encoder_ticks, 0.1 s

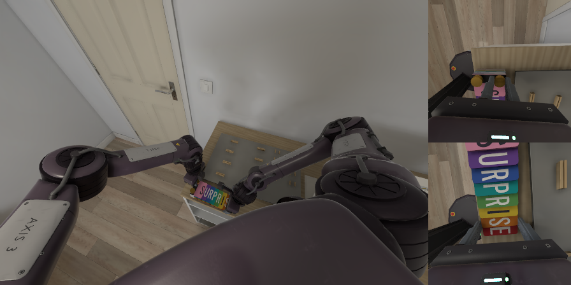R joints 54 63 -116 119 -23 -38 78, 276 -188 15, 18 16 -97, 68 -74 0, 79. L joints 80 -10 -119 67 -61 1 27, 426 -85 65, -1 0 -100, 61 -80 -1, 23. Torso joints 898. Base. Head -26 52. Camera 123 -36 753, 56 -27 -79, -44 -90 0
2665,2763,734,3405,1787,1614,2935,79,2958,1938,691,2816,1355,2061,2358,23,898,0,0,2048,1754,2634

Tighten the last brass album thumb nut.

2665,2761,733,3403,1788,1615,2933,77,2994,1917,633,2830,1402,2105,2126,19,899,0,0,2048,1755,2634
